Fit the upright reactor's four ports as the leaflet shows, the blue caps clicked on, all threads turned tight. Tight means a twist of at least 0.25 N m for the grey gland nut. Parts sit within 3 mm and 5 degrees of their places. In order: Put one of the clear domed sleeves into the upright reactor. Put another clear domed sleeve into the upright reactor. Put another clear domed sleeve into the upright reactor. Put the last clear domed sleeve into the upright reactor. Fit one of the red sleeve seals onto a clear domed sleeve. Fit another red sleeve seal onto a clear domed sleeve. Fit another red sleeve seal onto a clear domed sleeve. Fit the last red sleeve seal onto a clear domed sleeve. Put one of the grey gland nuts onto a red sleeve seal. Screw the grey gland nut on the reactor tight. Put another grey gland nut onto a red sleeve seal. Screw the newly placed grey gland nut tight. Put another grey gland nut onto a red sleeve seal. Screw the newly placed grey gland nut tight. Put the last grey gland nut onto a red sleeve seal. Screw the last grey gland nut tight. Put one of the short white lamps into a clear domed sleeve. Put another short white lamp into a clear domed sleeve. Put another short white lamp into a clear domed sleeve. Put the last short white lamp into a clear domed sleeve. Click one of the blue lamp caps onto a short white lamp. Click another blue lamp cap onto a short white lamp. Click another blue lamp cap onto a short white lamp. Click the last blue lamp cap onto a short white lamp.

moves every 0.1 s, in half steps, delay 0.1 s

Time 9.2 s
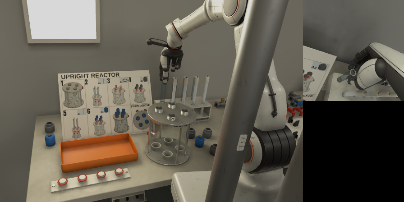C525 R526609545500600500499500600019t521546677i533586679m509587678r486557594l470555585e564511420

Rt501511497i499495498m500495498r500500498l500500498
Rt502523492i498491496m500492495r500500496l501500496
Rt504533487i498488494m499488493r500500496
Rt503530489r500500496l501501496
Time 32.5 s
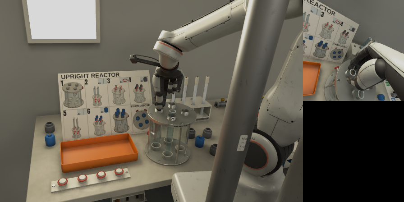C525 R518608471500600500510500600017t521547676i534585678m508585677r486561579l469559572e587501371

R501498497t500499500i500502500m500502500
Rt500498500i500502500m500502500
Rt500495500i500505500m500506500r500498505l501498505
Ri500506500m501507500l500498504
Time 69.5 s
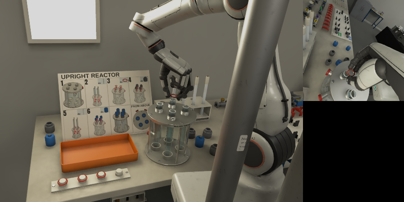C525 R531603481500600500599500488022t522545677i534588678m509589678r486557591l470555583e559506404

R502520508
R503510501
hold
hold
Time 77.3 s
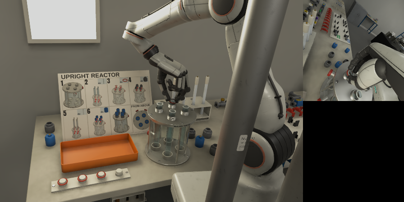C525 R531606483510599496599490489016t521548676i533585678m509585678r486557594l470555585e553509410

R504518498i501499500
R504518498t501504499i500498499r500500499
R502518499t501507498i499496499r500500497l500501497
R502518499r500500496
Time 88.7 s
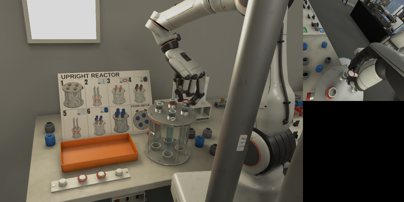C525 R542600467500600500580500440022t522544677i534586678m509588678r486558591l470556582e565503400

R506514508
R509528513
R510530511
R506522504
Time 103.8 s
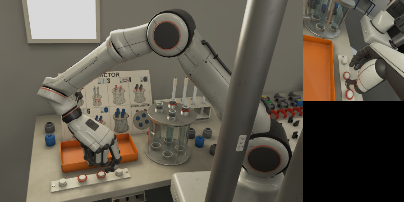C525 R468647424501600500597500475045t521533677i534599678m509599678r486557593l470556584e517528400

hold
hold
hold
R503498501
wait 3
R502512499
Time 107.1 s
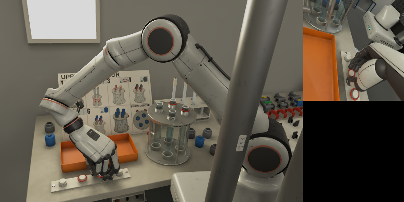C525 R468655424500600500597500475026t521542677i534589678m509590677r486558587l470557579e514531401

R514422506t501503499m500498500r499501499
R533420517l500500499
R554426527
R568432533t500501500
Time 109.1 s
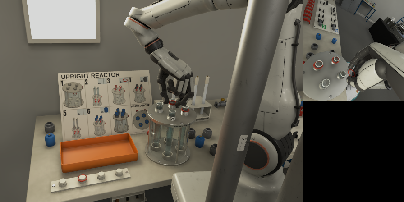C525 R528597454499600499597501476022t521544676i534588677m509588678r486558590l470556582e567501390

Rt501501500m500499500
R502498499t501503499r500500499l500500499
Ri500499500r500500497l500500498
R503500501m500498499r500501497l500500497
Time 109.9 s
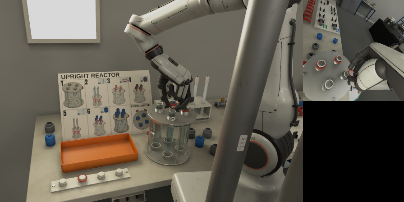C525 R529602456500600500597500475021t522545676i533587678m509587677r486559587l470557579e566502392

R504518507
R504514503
R502506499t500501500r500500501l500499501
R502500499r500500502l500499502
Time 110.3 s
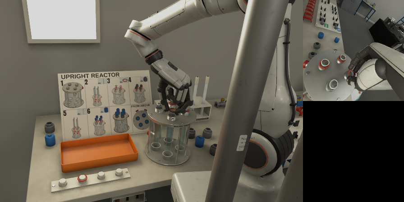C525 R529606458500600500597500475021t521545676i533586678m509587677r486558586l470557578e564502394

Rt500500501i501500500m500500501
Rr500500502l501500502
Rr500499502
R502498499t500502499i500499500m500499499
R504496498m500498499l500500501
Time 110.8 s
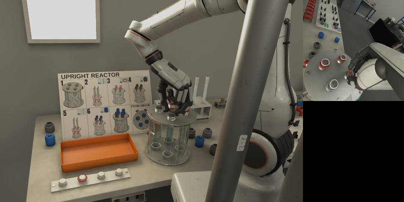C525 R529606458500600500597500475021t521545677i534587678m509588678r486557590l470556581e564502394

Rr500500501
Rm500499500
R502502499l501500501
hold
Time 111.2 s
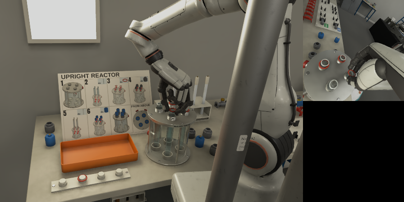C525 R529606458500600500597500475020t521545676i534586678m509587678r486557591l470556582e564502394

Rt500501500
hold
Rr499500501
hold
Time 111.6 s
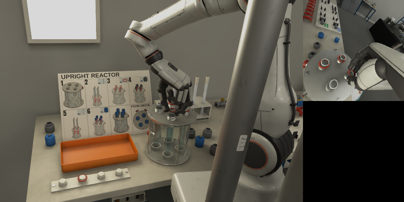C525 R529606458500600500597500475020t521545676i534586678m509587678r486557591l470556582e564502394

hold
Rt500501500r501500500
Rt500499500i500501500m500501500r501500499
Rt500498500i500502500m500502500
Rt500498500i500503500m500503500
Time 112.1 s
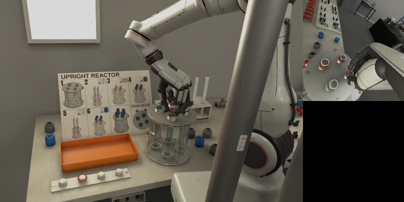C525 R529606458500600500597500475022t521544677i534587678m509588678r487557591l470556582e564502394

Rt500497500i500503500m500503500
Rt500494500i500506500m500506500r500500501
Rt501494500i500508500m500507500r499500502l500500501
Rl500499502
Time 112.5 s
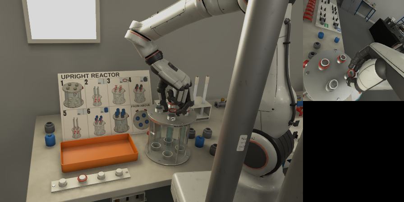C525 R529606458500600500597500475034t521538677i534593678m509594678r486557592l470556583e564502394

Rr499500502
Rr500500501
Rr500500501
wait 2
R502488499
R502478499t500503500i499497500m500497500
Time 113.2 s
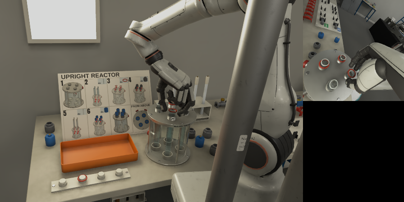C525 R529606458500600500597500475039t521537677i534597678m509597678r486557594l470555584e564502394

R502476499501500497500t500505500i500495500m500495500
R499482498m500495500
Rt500504500i500495500m500495500
R502496499t500504500i500495500m500495500
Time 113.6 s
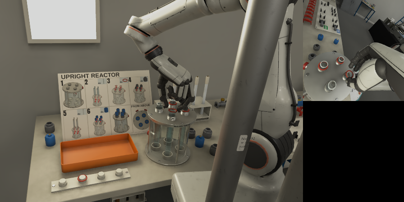C525 R529602458501600500597499475030t521541677i534593678m509592678r486557594l470555584e565502393

R502498499i500495500m500495500
R502500499t500504500i500495500m500495500
Rt500504500i500495500m500495500
Rt500504500i500495500m500495500
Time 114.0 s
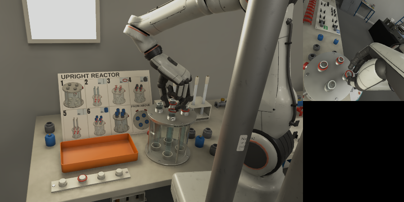C525 R529601457501600500597499475020t522545677i534587678m509586678r486557594l470555584e565502393

R502500499t500504500i500495500m500495500
Rt500504500i500495500m500496500
R502500499t499504500
Rt499504500
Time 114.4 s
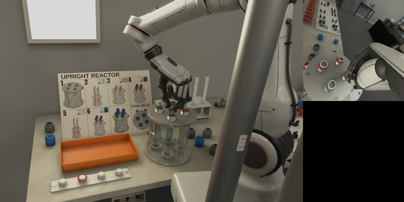C525 R529602458501600500597499475008t522551677i534579678m509580678r486557594l470555584e564502393

R502502499t500503499i499498499m500498499r500500499
Rt500501500i499500500m500499500r500500501
R503504501t500501500i500501500r500500501
R504506500m500501500
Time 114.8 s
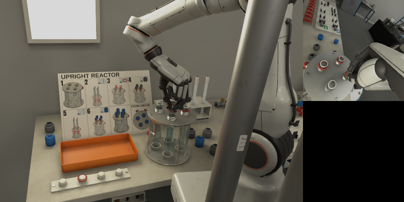C525 R529602457501600500597499475003t521554676i533577678m509578678r486557593l470555584e564502393

R504508498
R502510499
R502516499501500497500
R502520499500500496500m500501501
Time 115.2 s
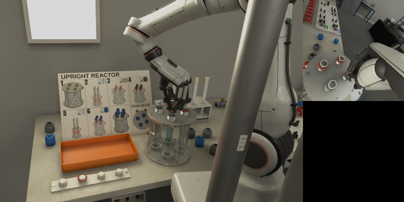C525 R529603458501600501597499475003t521554676i534579678m509578677r486557594l470555585e564502394

R500524500497500495500m500502502
R500524500496500493500t500502500i500499500m500501501r500500499
R500526500497500490500t501505499i499497499m500499500r500501497l500501498
R501524502497500490500t501509497i499495498m500497499r500500496l501501496
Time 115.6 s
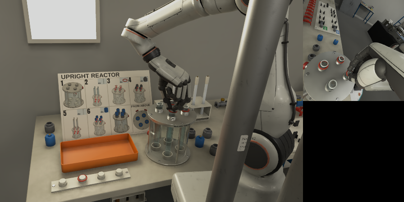C525 R529603458504600500597496475003t521555676i534579678m509579677r486557594l470555585e562503395

R504516498496500493500r500500496
R504506500t501507498r500500496l501501496
R506498499498500496500r500500496l501501496
R506492499498500496500l500500498
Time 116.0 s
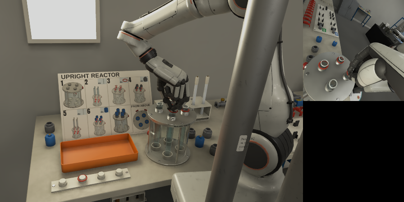C525 R528603458509600498597491475000t521559675i533575676m509576676r486557589l470557579e560504397

R504490498496500500500t501500500i500502501m500502501r499500500l501500500
R502492499491500504500t500492501i500506501m500506501r500500503l500500502
Rt499488502i501508501m500508502l500499502
Rt499489502i501507501r500500503l500499502
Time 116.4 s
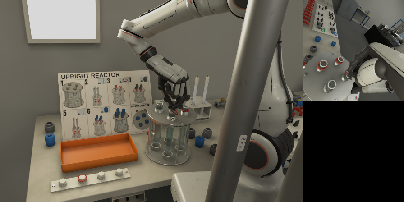C525 R529602457508599494597490476002t522557675i533579677m509580677r486557589l470557579e560504398

R502500499r500500503l500500502
Rr500500503l500500502
Rm500501500r500500503l500500502
Rl500500502
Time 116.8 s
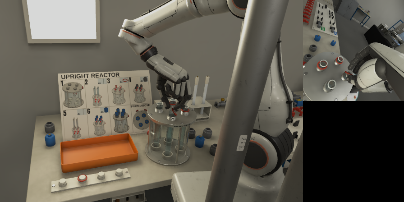C525 R529602457508599494597490476015t521548677i534585678m509584678r486557593l469556582e560504398

R504498498501500502500t500498500i500502500m500502500l501500502
R504488498504500507500t500493500i500508500m500507500
R507480496508500512500t500488500i500512500m500512500l501499501
R519480493510500511500
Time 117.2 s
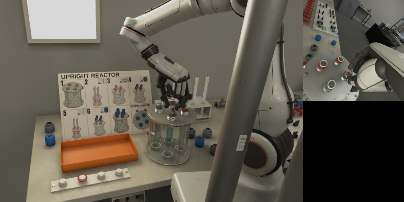C525 R529600457505600496597494476024t521544677i534590678m509589678r486557594l470556584e561503396

R531486491506500508500
R547494490
R555502490
R540514491502500499500
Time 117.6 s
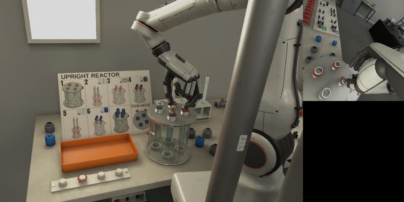C525 R536598456500600499597500476040t521536677i534597678m509597678r486557594l470555584e569501389

R516524496
R500518500
R494506501
R493500499
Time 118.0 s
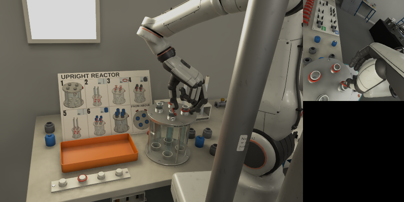C525 R539602455500600500597500476040t521536677i534597678m509597678r486557594l470555584e571501388

R495502498
R496502500
R494500501
R493500499
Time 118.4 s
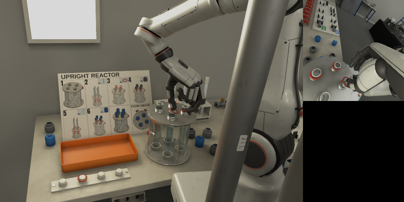C525 R537602455500600500597500476040t521536677i534597678m509597678r486557594l470555584e570501389

R495502498
R496502500
R496500500
R496496500
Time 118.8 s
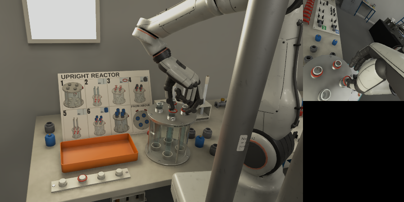C525 R536603455500600500597500476040t521536677i534597678m509597678r486557594l470555584e569501389

R496492500
R495482503
R489476505
R479482508
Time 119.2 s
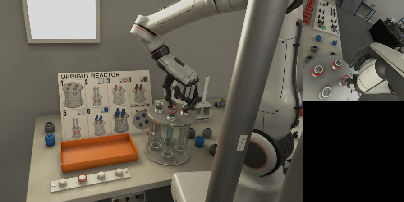C525 R534600456500600500597500476040t521536677i534597678m509597678r486557594l470555584e569501389

R474492511
R484500508
R495500503
hold
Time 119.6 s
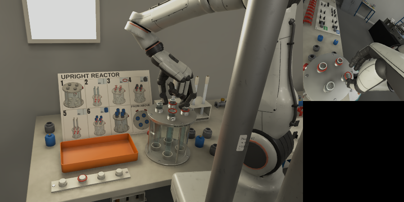C525 R530599457501600500597499476040t521536677i534597678m509597678r486557594l470555584e566502392

hold
R503512496504500503500
R501526493508500503500
R501532493511500504500
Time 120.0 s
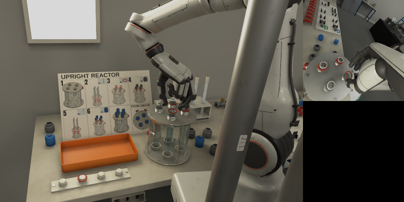C525 R529602457499600503597501476040t521536677i534597678m509597678r486557594l470555584e566502391

R501528493511500504500
R502516495
R504502498503500501500
hold
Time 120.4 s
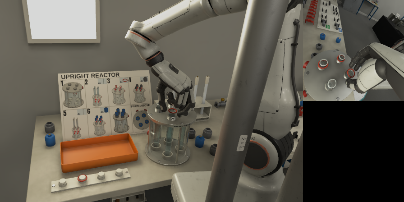C525 R529606456498600508597504476040t521536677i534597678m509597678r486557594l470555584e567501390

R502498499
Rt500505500i500497500m500497500
R502500499t500507500i500495500m500495500
Ri500495500m500495500
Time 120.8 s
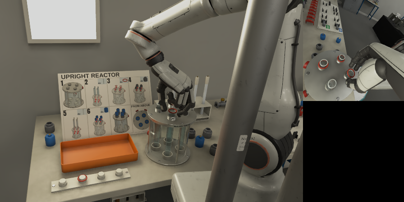C525 R529606456498600508597504476033t521540677i534594678m509595678r486557594l470555584e567501390

Rt500504500i500495500m500495500
Rt501503499i499498499m500498499r500500499l500500499
Rt501503499r500500496l500501497
Rt500505499i499498499m500498499l501500496
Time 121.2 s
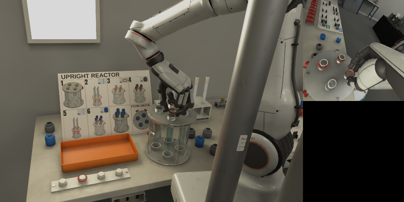C525 R529606456498600508597504476027t521543677i534591678m509591678r486557593l470555584e567501390

Rt500504499r500500496l501501496
Ri500497500r500501497l500501497
Rr499501497
Rr499501498
